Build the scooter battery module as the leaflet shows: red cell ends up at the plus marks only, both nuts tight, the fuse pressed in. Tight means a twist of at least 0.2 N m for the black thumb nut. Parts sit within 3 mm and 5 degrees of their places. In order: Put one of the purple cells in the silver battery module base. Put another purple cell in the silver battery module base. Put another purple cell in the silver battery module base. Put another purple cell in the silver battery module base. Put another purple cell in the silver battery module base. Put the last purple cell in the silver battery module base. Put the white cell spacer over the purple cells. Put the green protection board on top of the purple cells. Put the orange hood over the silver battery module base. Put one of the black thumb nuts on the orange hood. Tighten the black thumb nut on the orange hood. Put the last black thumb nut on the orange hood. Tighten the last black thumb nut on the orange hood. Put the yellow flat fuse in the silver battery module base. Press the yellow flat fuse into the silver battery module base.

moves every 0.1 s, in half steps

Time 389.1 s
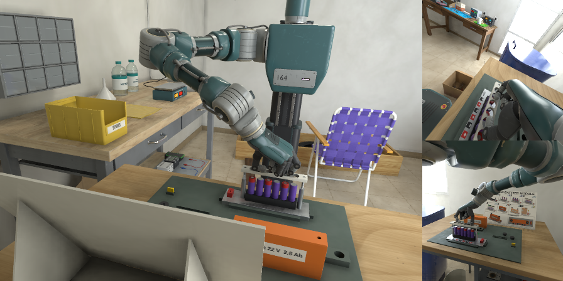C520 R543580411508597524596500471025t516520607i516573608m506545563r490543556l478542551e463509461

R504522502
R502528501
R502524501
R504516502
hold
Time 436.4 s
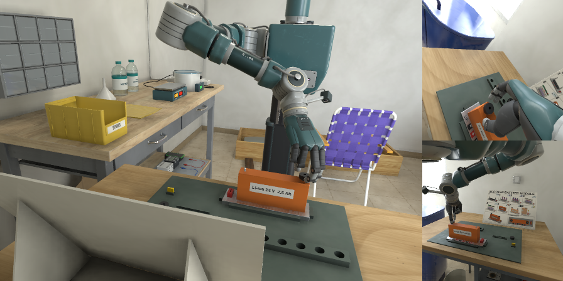C520 R560575406499600500523500403042t515518624i524575626m506575625r490541563l479539557e479493447

R503498499499422497500r500500502l500500502
R503496499499454497500r500500501
R504498500501472498500
R504498500500476500500
R504500502500476500500
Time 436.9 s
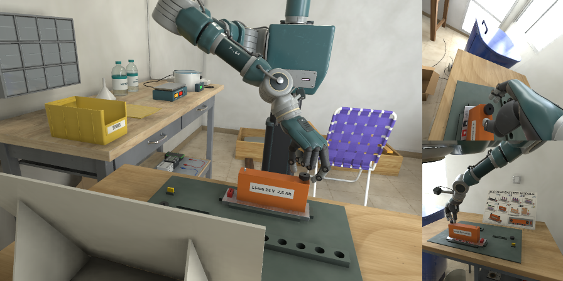C520 R561575406499600499572500431042t515518624i524575626m506575625r490540566l478539560e478484450

R502500501500476500500
R502500501500476500500e539446491
R503500504502476501500e546444490
R504500500500476500500
R505500498498472499500
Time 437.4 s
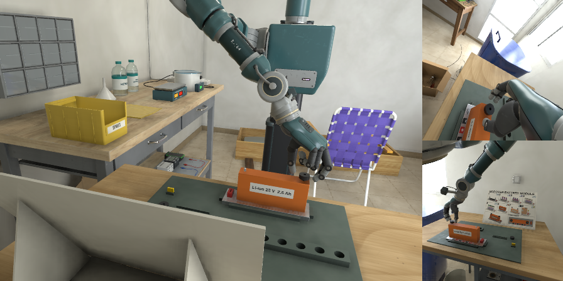C520 R561575406499600500586500448042t515518624i524575626m506575625r490540566l478539560e487472448

R504500500498464499500e434596510
R500500504502460501500e422626515
R498500504502458501500
R504500502500458500500
R508500502500450500500
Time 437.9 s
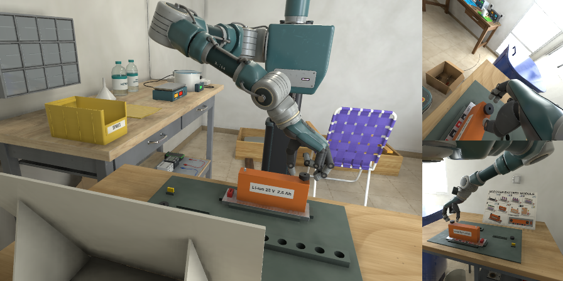C520 R560575406500600500598500480042t515518624i524575626m506575625r490540566l478539560e475495450

R505500503500430500500
R503500504500410500500e529560470
R502500501500398500500
R504500502500390500500e574528446
R504500502499388502500
